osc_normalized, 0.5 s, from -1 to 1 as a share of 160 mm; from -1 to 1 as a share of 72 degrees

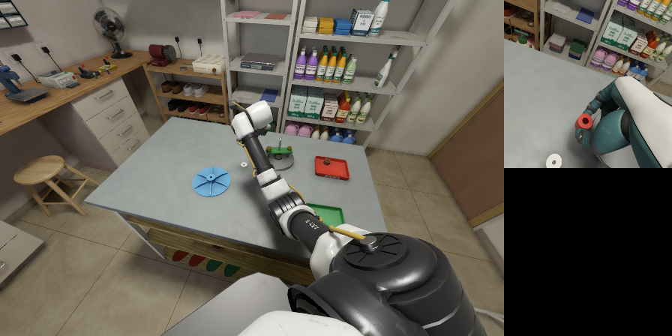R 608 -398 982, 24 16 -96, 57 -82 1, 7, tips 15 30 124, 16 61 125, 6 44 63, -10 41 57, -22 41 51. Base. Head -33 45. Camera 75 -48 1460, 57 -38 -73, -54 -84 2

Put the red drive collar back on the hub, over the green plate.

[-0.312, -0.573, 0.123, 0.000, 0.000, 0.000, 1.00, 0.000, 0.000, 0.000, 0.000, 0.000, 0.000, 0.000, 0.000, 0.000, 0.002, 0.011, -0.005, 0.000, 0.000, 0.000, 0.000, 0.000, 0.000, 0.000, 0.000]
